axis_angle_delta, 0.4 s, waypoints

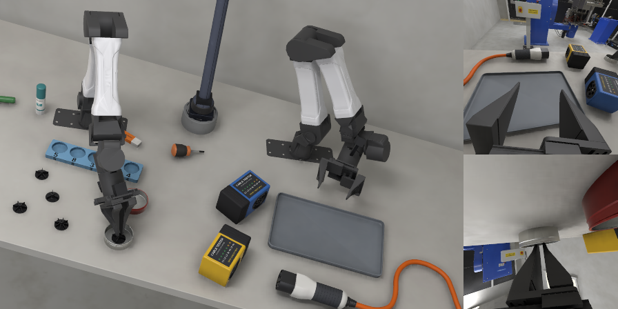R 447 -186 26, 69 38 -62, -48 88 0, 8. L 291 345 107, 87 -37 -33, -41 -91 -8, 75. Camera 1577 -214 1467, -70 15 -70, 0 98 20

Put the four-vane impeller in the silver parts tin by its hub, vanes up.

right position: 0.0 0.0 -0.2; rotation: 0.23 -0.97 -0.04 0.6; gripper: 2.6
